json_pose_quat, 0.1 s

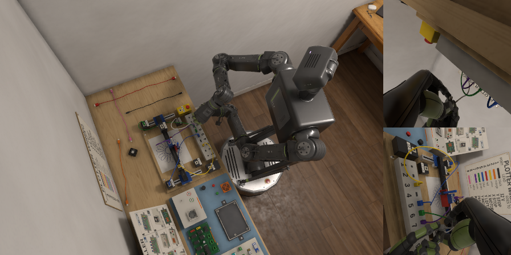R 459 -91 155, 31 -36 -88, 67 74 -7, 9, tips 15 30 124, 15 64 125, 6 44 74, -10 40 66, -21 39 59. L 457 -98 131, 61 64 47, -71 70 -2, 0, tips 15 -38 124, 16 -58 125, 7 -45 63, -10 -43 56, -22 -42 51. Base. Camera 627 468 1424, -9 -37 -92, -99 17 3
{"right": {"position": [0.459, -0.091, 0.155], "rotation": [0.213, 0.341, 0.908, -0.116], "gripper": 0.009, "thumb": [0.015, 0.030, 0.124], "index": [0.015, 0.064, 0.125], "middle": [0.006, 0.044, 0.074], "ring": [-0.010, 0.040, 0.066], "little": [-0.021, 0.039, 0.059]}, "left": {"position": [0.457, -0.098, 0.131], "rotation": [0.792, -0.209, 0.472, 0.326], "gripper": 0.000, "thumb": [0.015, -0.038, 0.124], "index": [0.016, -0.058, 0.125], "middle": [0.007, -0.045, 0.063], "ring": [-0.010, -0.043, 0.056], "little": [-0.022, -0.042, 0.051]}, "base": [0.000, 0.000, 0.000]}

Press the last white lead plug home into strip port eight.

{"right": {"position": [0.459, -0.092, 0.152], "rotation": [0.206, 0.344, 0.908, -0.119], "middle": [0.006, 0.044, 0.073]}, "left": {"thumb": [0.017, -0.051, 0.119], "index": [0.018, -0.045, 0.120], "middle": [0.007, -0.045, 0.062], "ring": [-0.010, -0.042, 0.056], "little": [-0.021, -0.041, 0.051]}}
